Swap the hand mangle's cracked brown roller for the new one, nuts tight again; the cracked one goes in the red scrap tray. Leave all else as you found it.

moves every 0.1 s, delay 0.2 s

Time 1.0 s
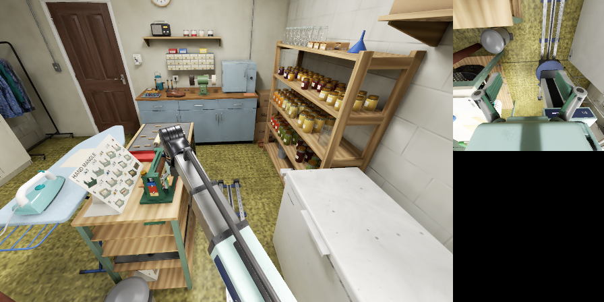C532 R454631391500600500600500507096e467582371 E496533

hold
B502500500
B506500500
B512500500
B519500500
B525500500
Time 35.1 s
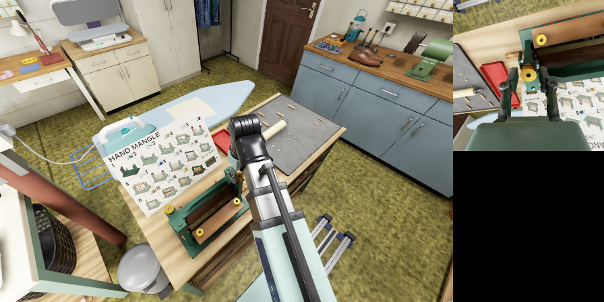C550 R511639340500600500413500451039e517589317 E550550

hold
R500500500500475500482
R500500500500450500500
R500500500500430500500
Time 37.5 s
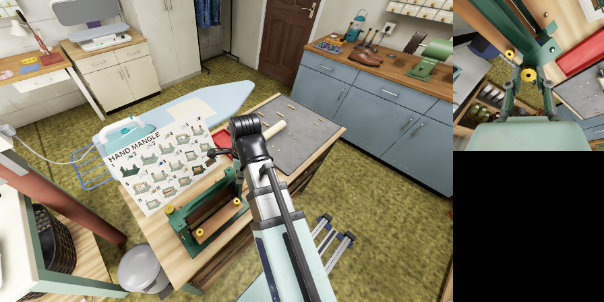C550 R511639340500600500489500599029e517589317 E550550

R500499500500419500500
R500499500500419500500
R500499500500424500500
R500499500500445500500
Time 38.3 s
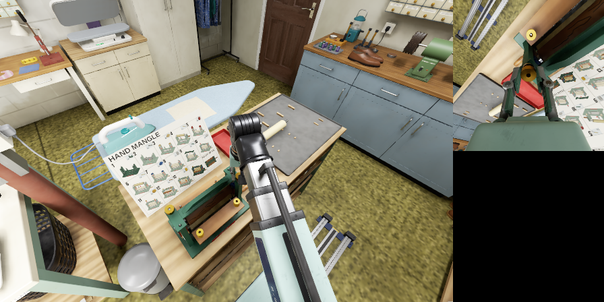C550 R511638340500600500400500497029e517589317 E550550

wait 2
R500495500
R500490500500501500500
R499488501500506500500
R498489502500515500500
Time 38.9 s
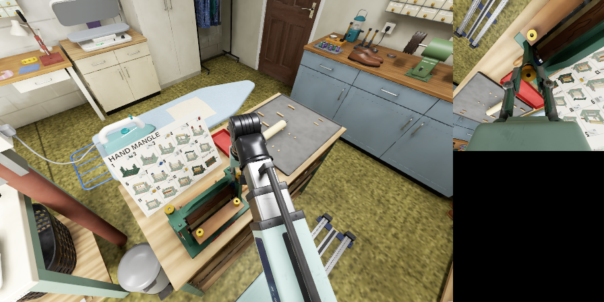C550 R511638340500600500400500495029e517589317 E550550

R497492504500532500500
R496494505500550500500
R495496506500563500500
R494498507500570500500
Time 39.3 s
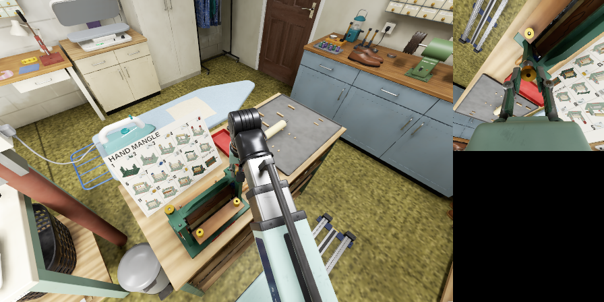C550 R511635340500600500400500504029e517586317 E550550

R494499507500572500500
R494500508500573500500
R494501507500573500500
R494501507500570500500
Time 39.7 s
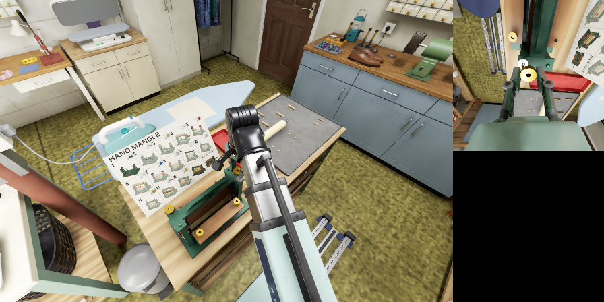C550 R509634342500600500432500573029e515585320 E550550

R495503506500558500500
R496505506500543500500
R497510504500525500500
R498514502
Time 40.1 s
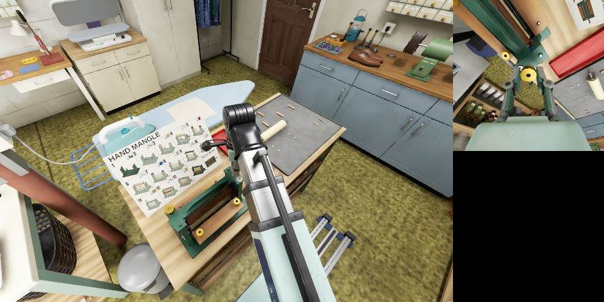C550 R507634344500600500495500600029e514585322 E550550

R499515500
R500514500
R500510500
R500507500
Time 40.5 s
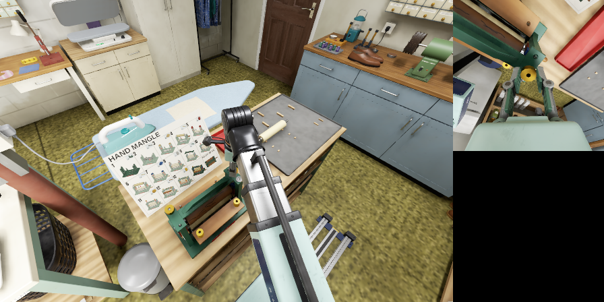C550 R506637346500600500524500597029e513588323 E550550

hold
hold
hold
hold
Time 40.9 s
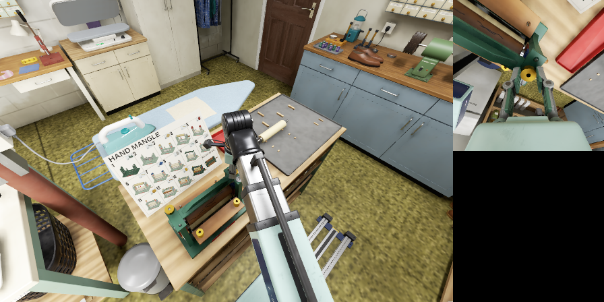C550 R506641346500600500524500597029e513591323 E550550

R500500500500501500511
hold
hold
hold
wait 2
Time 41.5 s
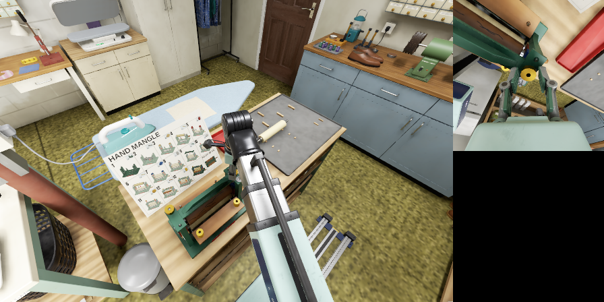C550 R506641346500600500525500597038e513591323 E550550

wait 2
R500493500
R499486499500500500503
R494478496500505500500
R486475491500513500500
R477477484500527500500
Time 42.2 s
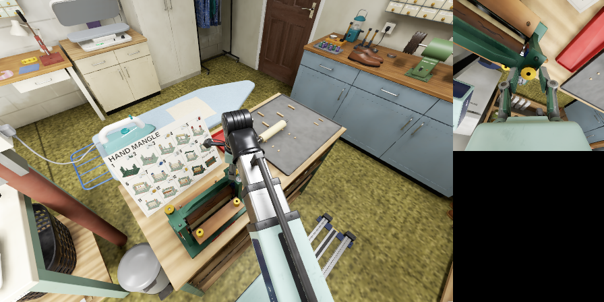C550 R506639345500600500525500597040e513589322 E550550

R470483479500542500500
R467488477500556500500
R466492476500566500500
R465495476500571500500
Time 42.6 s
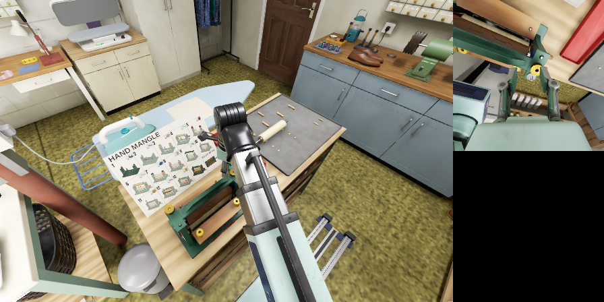C550 R502632342500600500541500591043e508583319 E550550

R465496476500573500500
R465496476500574500500
R465496476500574501500
R465496476500575501500
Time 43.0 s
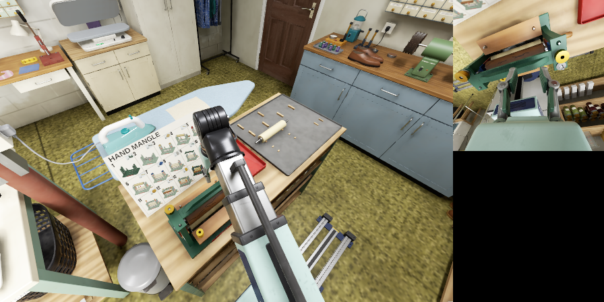C550 R489630334500600500595499532043e499581312 E550550

R465496476500575501500
R465496476500574501500
R465496476500574501500
R465497476500574500500
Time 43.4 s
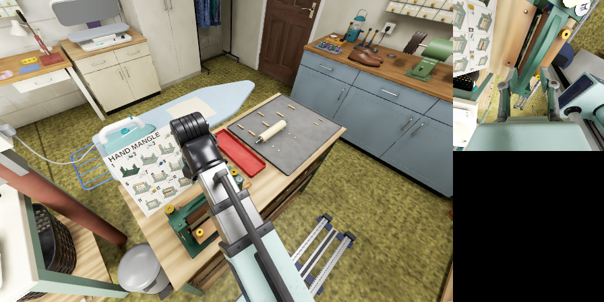C550 R478628326500600500588500452043e490580306 E550550

R465498476500575500500
R466499477500573500500
R467502477500569501500
R471506480500559501500
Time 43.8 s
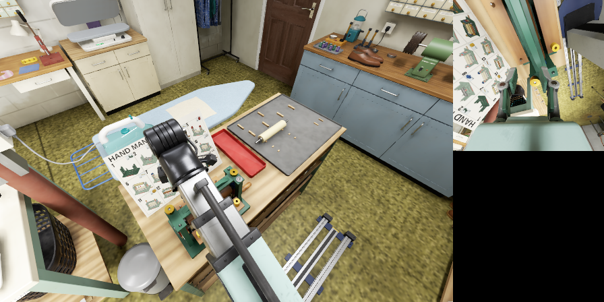C550 R466627318501600500524500403043e480579299 E550550

R477511484500545501500
R484513489500530501500
R492512494
R496509497500507500500
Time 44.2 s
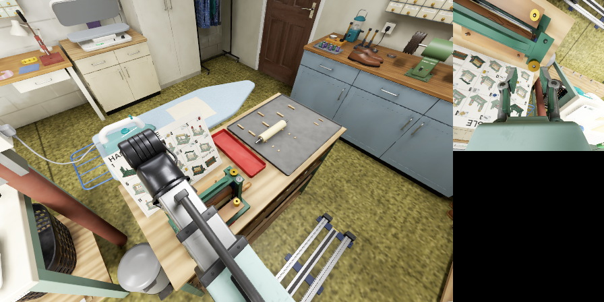C550 R457628312500600500462500408043e472581294 E550550

hold
hold
hold
hold
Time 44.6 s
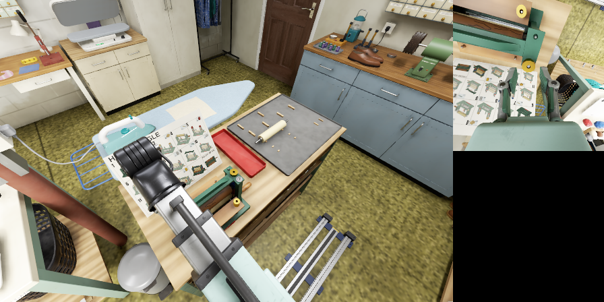C550 R454632310500600500444500417043e470583293 E550550

R500506500
R500512500
R500518500
R500519500
R500516500
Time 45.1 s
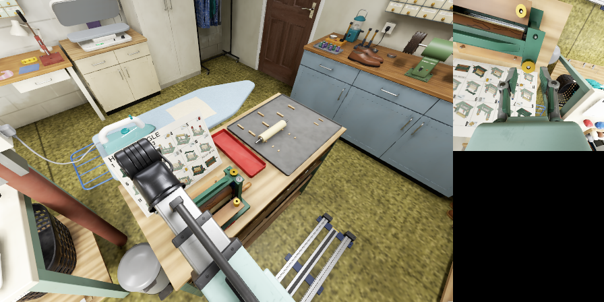C550 R454633310500600500444500417043e470585293 E550550

R500512500
hold
hold
hold
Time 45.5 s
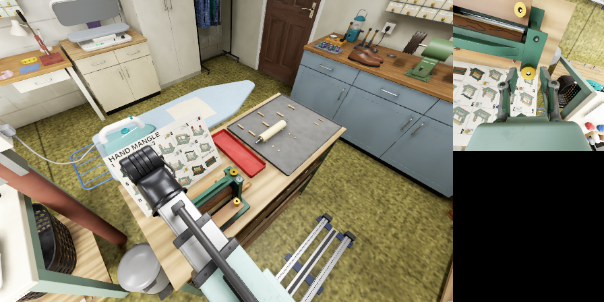C550 R454639310500600500444500417043e470589292 E550550

R500500500500500500478
hold
hold
hold
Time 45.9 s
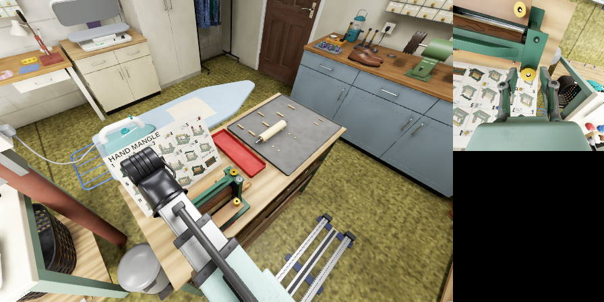C550 R454640310500600500444500417043e471590292 E550550

hold
hold
R500500500500475500490
R500500500500450500500
R500500500500429500500
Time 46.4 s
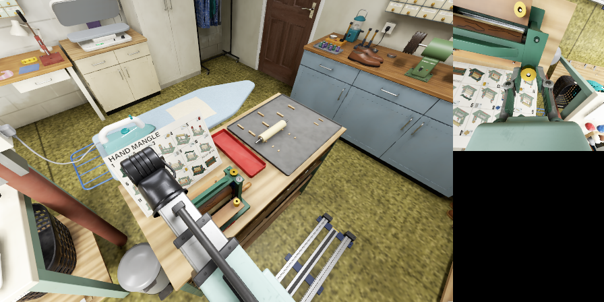C550 R454640310500600500444500417028e471590292 E550550

R500500500499422500500
R500500500499420500500
R500500500499420500500
R500500500499419500500
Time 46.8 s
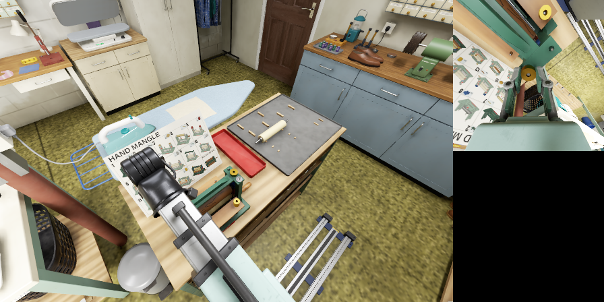C550 R454640310500600500504500400027e471590292 E550550

R500500500499419500500
R500500499499419500500
R500500499500419499500
R500500499500419499500
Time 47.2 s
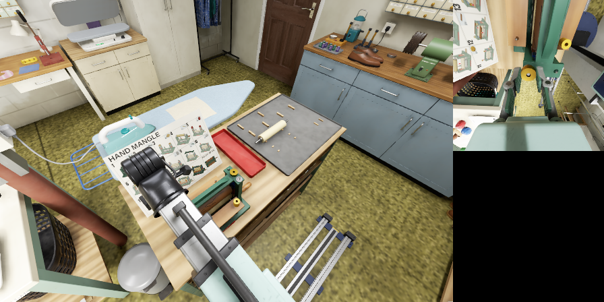C550 R454640310500600501573501432027e471590292 E550550

R500500499500419499500
R500500499500419499500
R500500499500419499500
R500500499500419499500
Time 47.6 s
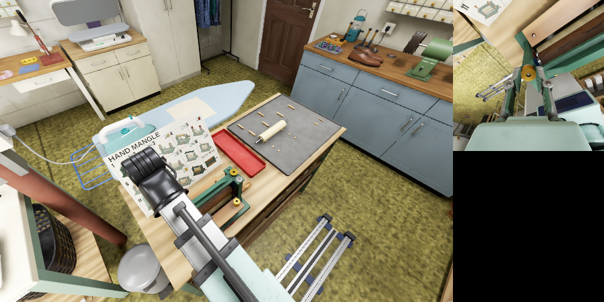C550 R454640310499600500596500526027e471590292 E550550

R500500499500419499500
R501500500500419499500
R501500500500419499500
R501500500500419499500
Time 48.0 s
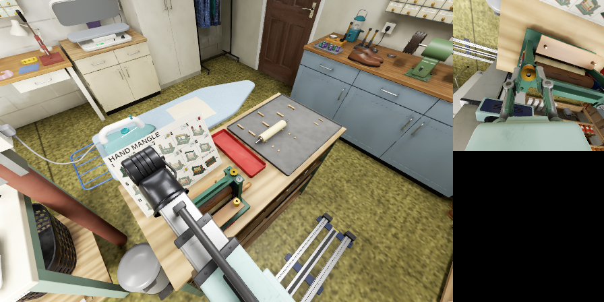C550 R454639310499600500539500592027e471590292 E550550

R500500500500419499500
R500500500500420500500
R500500500500420500500
R500500500500419500500
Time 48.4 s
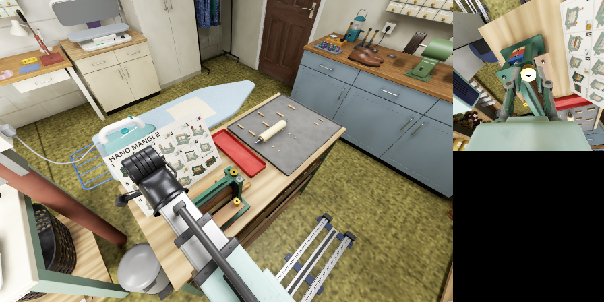C550 R454639310500600500452500588027e471590293 E550550

R500500500500419500500
R500500500500419500500
R500500500500427500512
R500500500500469500500
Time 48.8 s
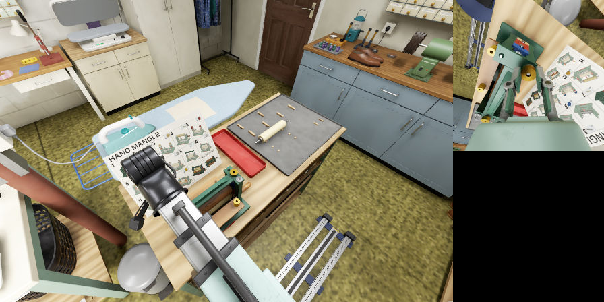C550 R454639310500600500404500529027e471590293 E550550

R500500500500517500500
R500500500500556500500
R500500500500574500500
R500500500500579500500
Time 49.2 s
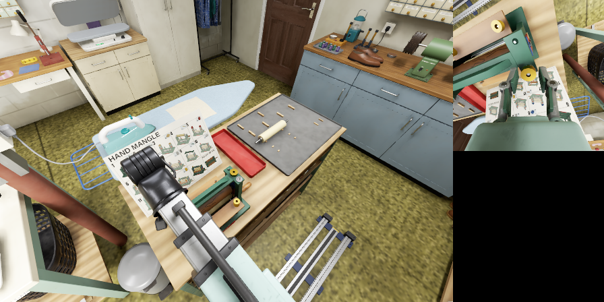C550 R454639310500600500406500465039e471590292 E550550

R500500500500581500500
R500500500500581500500
R500500500500581500500
R500500500500581500500
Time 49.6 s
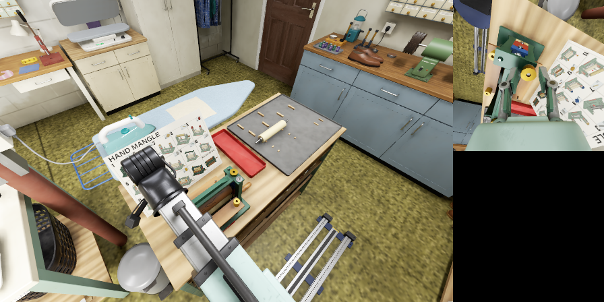C550 R454639310500600500414500551039e471590293 E550550

R500500500500581500500
R500500500500581500500
R500500500500581500500
R500500500500580500500
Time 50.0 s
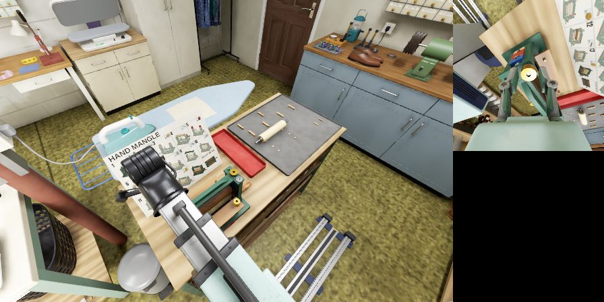C550 R454639310500600500487500599039e471590292 E550550

R500500500500580500500
R500500500500580500500
R500500500500581500500
R500500500500581500500
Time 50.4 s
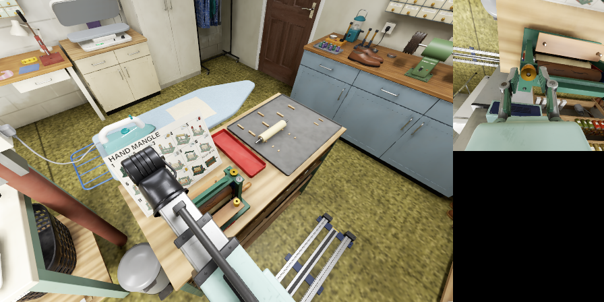C550 R454639310500600500561500580039e471590292 E550550

R500500500500581500500
R500500500500581500500
R500500500500581500500
R500500500500581500500
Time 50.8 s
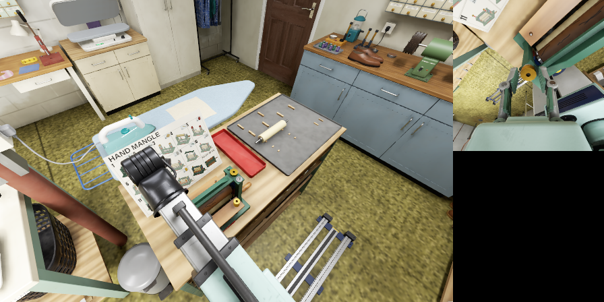C550 R454639310500600500600500491039e471590292 E550550

R500500500500581500500
R500500500500581500500
R500500500500580500500
R500500500500580500500
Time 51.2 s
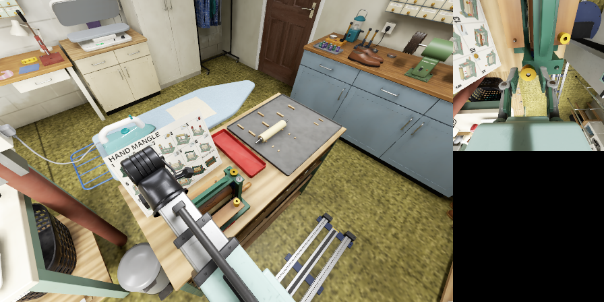C550 R454639310500600500555500416039e471590292 E550550

R500500500500576500500
R500500500500556500500
R500500500500532500500
hold
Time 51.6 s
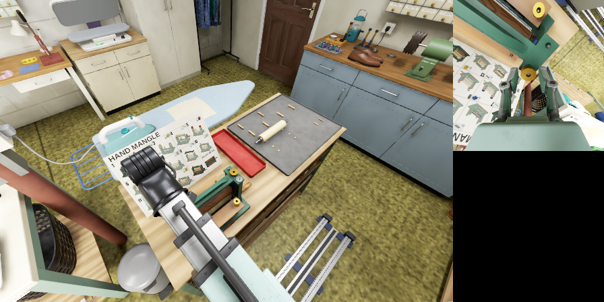C550 R454639310500600500469500405039e471590293 E550550

hold
hold
hold
R500500500500475500482
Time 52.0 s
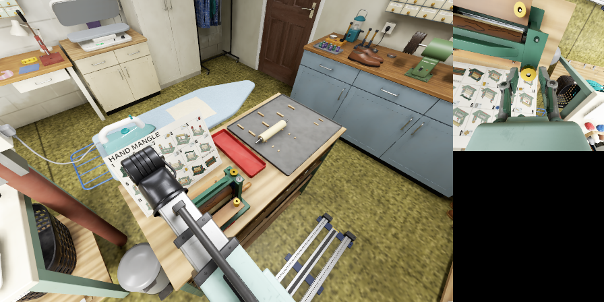C550 R454639310500600500444500417039e471590293 E550550

R500500500500450500500
R500500500500429500500
R500500500500422500500
R500500500500420500500
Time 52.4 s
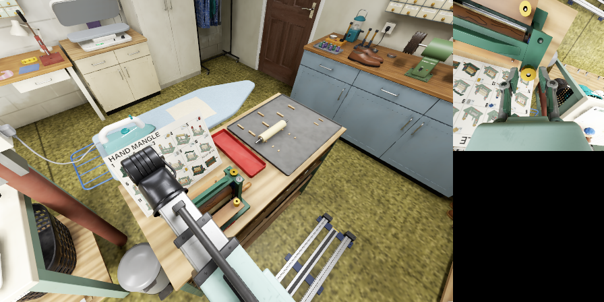C550 R454639310500600500462500407038e471590293 E550550

R500500500500419500500
R500500500500419500500
R500500500500419500490
R500500499500419500500
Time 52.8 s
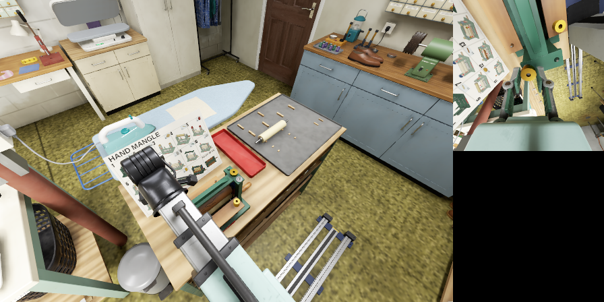C550 R454639310500600500547500412029e471590292 E550550

R500500499500419500500
R500500499500419500500
R500500499500419500500
R500500499500419500500
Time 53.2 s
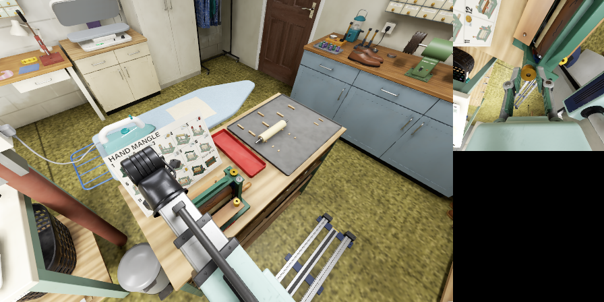C550 R454639310500600500598500482029e471590292 E550550

R500500499500419499500
R500500499500419499500
R500500500500420499500
R501500500500420499500
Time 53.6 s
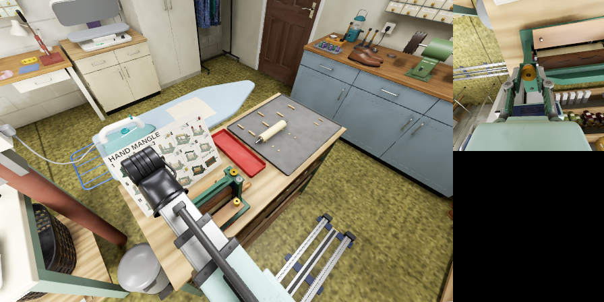C550 R454639310500600500575500566029e471590292 E550550

R501500500500419500500
R501500500500419500500
R500500500500419500500
R500500500500419500500
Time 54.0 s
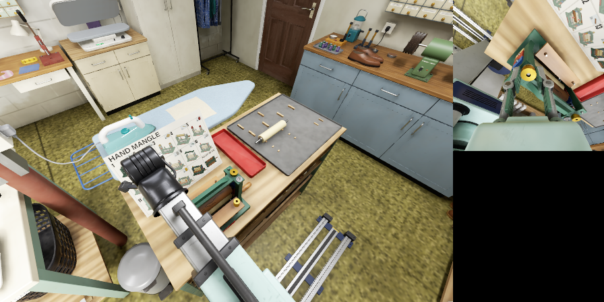C550 R454639310500600500496500600029e471590292 E550550

R500500500500419500500
R500500500500419500500
R500500500500419500500
R500500500500419500500
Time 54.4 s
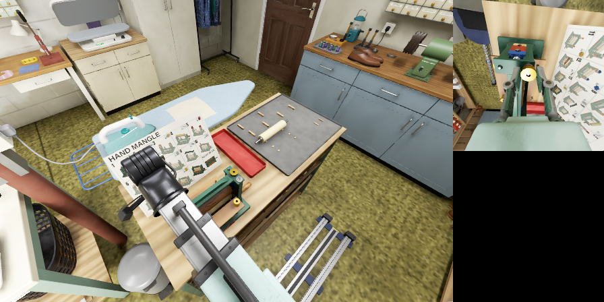C550 R454639310500600500426500567029e471590292 E550550

R500500500500427500510
R500500500500469500500
R500500500500518500500
R500500500500557500500
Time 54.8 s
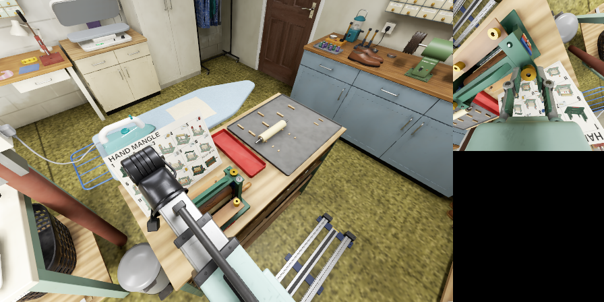C550 R454639310500600500403500474029e471590292 E550550

R500500500500574500500
R500500500500579500500
R500500500500580500500
R500500500500581500500
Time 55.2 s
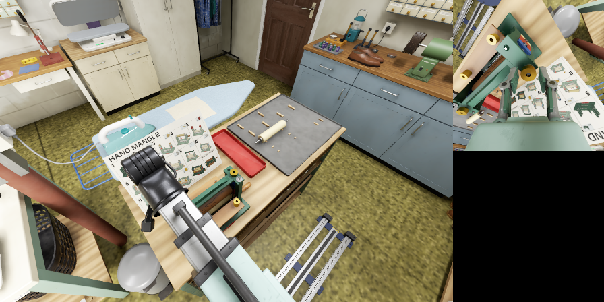C550 R454639310500600500400500509039e471590292 E550550

R500500500500581500500
R500500500500581500500
R500500500500581500500
R500500500500580500500
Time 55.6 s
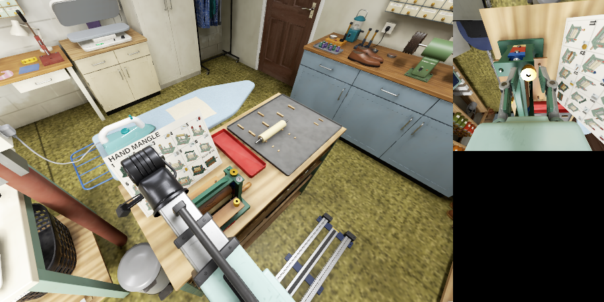C550 R454639310500600500436500577039e471590292 E550550

R500500500500580500500
R500500500500581500500
R500500500500581500500
R500500500500581500500
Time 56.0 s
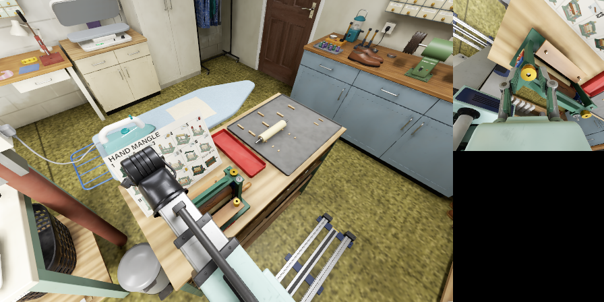C550 R454639310500600500520500598039e471590292 E550550

R500500500500581500500
R500500500500581500500
R500500500500581500500
R500500500500580500500
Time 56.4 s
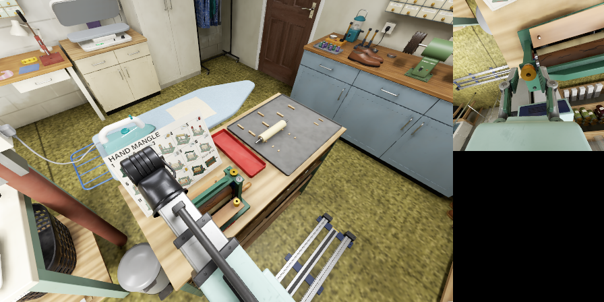C550 R454639310500600500594500535039e471590292 E550550

R500500500500580500500
R500500500500581500500
R500500500500581500500
R500500500501581500500
